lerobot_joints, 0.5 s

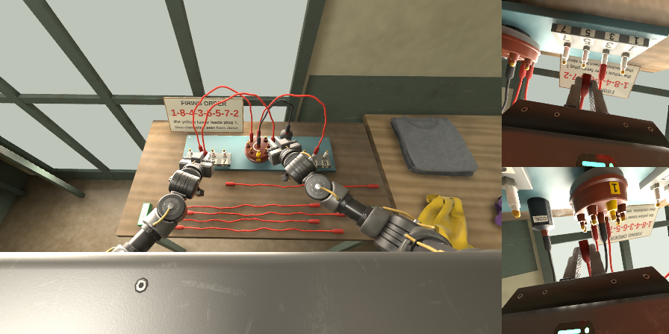R joints 21 20 -55 90 14 -34 31, 610 -89 161, 84 31 -44, -36 93 -2, 16. L joints 4 16 -34 97 17 -38 15, 564 175 133, 85 -11 -52, 14 99 2, 16. Torso joints 919. Base. Head 0 60. Camera 116 0 818, 50 0 -87, 0 -100 0
{"right_j1.pos": 20.7, "right_j2.pos": 20.4, "right_j3.pos": -54.8, "right_j4.pos": 90.0, "right_j5.pos": 14.2, "right_j6.pos": -33.9, "right_j7.pos": 30.9, "right_grip.pos": 14, "left_j1.pos": 3.6, "left_j2.pos": 16.1, "left_j3.pos": -34.0, "left_j4.pos": 97.5, "left_j5.pos": 17.4, "left_j6.pos": -38.4, "left_j7.pos": 15.1, "left_grip.pos": 14, "t1.pos": 919.0, "forward.pos": 0.0, "left.pos": 0.0, "turn_left.pos": 0.0, "pan.pos": -0.1, "tilt.pos": 60.0}

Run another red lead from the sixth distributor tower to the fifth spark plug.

{"right_j1.pos": 26.3, "right_j2.pos": 14.7, "right_j3.pos": -54.4, "right_j4.pos": 76.4, "right_j5.pos": 10.7, "right_j6.pos": -26.8, "right_j7.pos": 33.8, "right_grip.pos": 0, "left_j1.pos": 9.9, "left_j2.pos": 12.7, "left_j3.pos": -33.1, "left_j4.pos": 86.5, "left_j5.pos": 12.9, "left_j6.pos": -33.2, "left_j7.pos": 18.5, "left_grip.pos": 0, "t1.pos": 918.7, "forward.pos": 0.0, "left.pos": 0.0, "turn_left.pos": 0.0, "pan.pos": 0.0, "tilt.pos": 60.0}
